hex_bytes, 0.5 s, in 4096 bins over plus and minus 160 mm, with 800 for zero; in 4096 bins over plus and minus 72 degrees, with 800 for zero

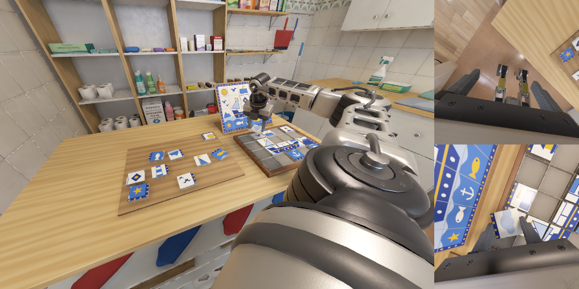R 182 326 594, 14 97 22, 84 0 -55, 54. L -354 145 7, 0 100 0, 62 0 79, 110. Base. Head -52 36. Camera 391, 0 58 81, 100 0 0

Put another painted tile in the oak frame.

C00B559D7728800B3C977800800800800800800000800800800800800
